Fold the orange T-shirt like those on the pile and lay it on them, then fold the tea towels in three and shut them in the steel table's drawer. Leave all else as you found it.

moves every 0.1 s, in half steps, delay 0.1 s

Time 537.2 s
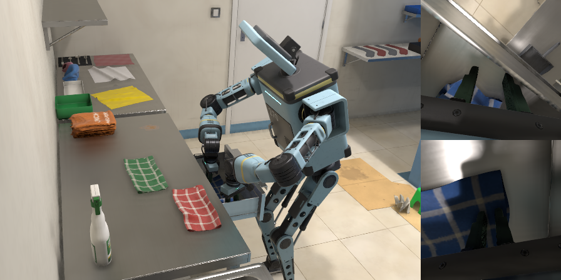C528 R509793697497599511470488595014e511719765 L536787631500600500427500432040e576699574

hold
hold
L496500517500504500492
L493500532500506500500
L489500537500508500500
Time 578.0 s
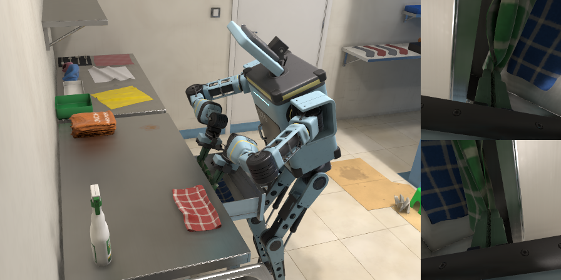C528 R499758686468594489410466472003e491705764 L515763641459590487586543528003e555698575

R536516512510500471500 L528518508504500483500
R544514513511500466500e500504500 L534518511508500481500
R545514514511500466500e501504502 L534518511508500481500
R540518514510500471500 L534520511506500479500
R536524512508500478500 L532524510505500481500
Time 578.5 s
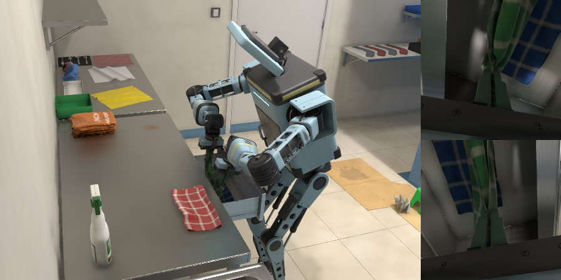C528 R510762690495600498405495470003e492707764 L523768644474596492592527530003e556700575

R534528511506500479500 L532528510506500479500e500508503
R533528512506500479500 L532528510506500479500e501506502
R526528510506500485500 L526524507506500482500
R521528506502500490500 L522524508506500482500
R519528505502500493500 L518524506506500482500
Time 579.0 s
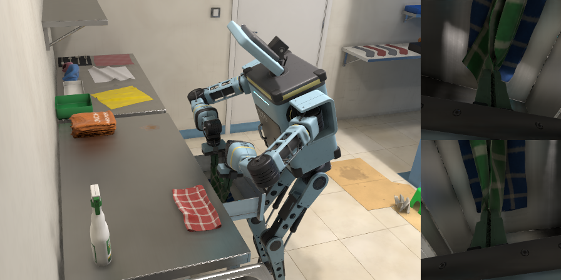C528 R518770692510599503405511470003e495712765 L531775646492600498595509531003e557703576

R518528506502500493500 L515522506504500483500
R518528506504500492500 L517522504504500483500
R515526506504500492500 L517520504506500485500
R514524504502500493500 L514520504505500488500
R514522504501500494500 L511520504504500489500
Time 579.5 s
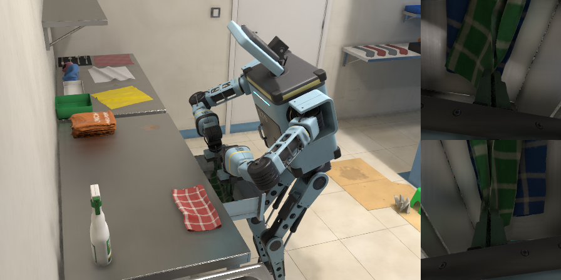C528 R522777694517598505406518471003e497716765 L535781647506600503595494531003e558706576

R514522504501500494500 L511518504502500490500
R511520504502500493500 L511518504502500490500
R511520504502500493500 L511518504502500490500
R511518504502500496500 L508516504502500493500
R507512502500500497500 L504510502502500496500
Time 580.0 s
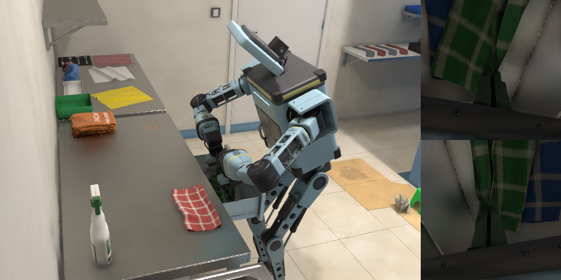C528 R526783695522597507407523471003e499720765 L538786649514599505594485531003e558709578

L503504500
hold
hold
R493490498499500508500 L496490498498500504500
R487480497497500515500 L492478496496500508500
R485476497494498518500 L491472495498502510500
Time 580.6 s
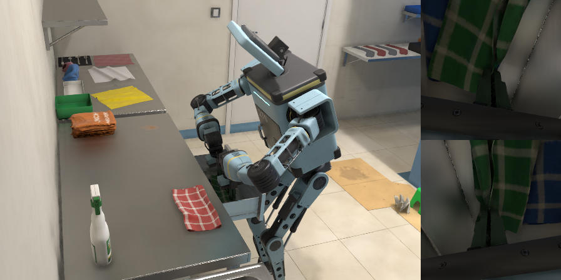C528 R524781694517598505406518470003e498719765 L537784648512599504594488531003e558708577

R483478496494498518500 L491474495498500510500
R485478494495500519500 L489474496495500509500
R485478494495500519500 L489474496495500509500
R482478494494500521500 L486474496496500511500e492480496
R481478495494500521500 L485476494496500514500
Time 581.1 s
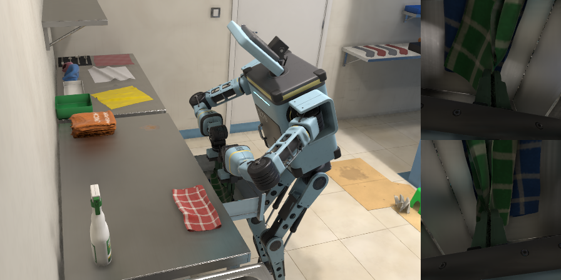C528 R520776693501600501405501469003e496716765 L535778647503600501595497531003e557704576

R479476494494500521500 L482476494494500515500
R478474492492500522500 L482474494496500514500
R479476494493500524500e492482494 L481476495496500514500
R479476494493500524500 L482476494494500515500
R481474492492500522500 L482476494494500515500
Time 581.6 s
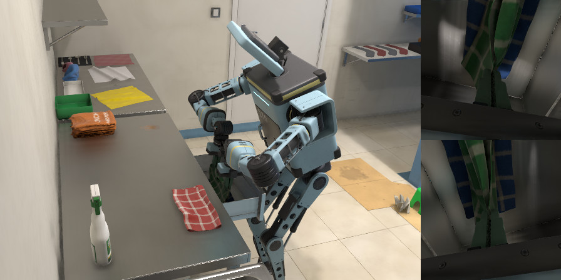C528 R514769691478597493407477470003e494712764 L529770645488599496595512530003e556700575

R479476494492500522500 L482476494496500514500
R478478492492500522500 L478476492494500515500
R475482492493500524500 L475480492496500517500
R475482492493500524500 L476482493496500517500
R476482493492500525500 L478482492494500518500
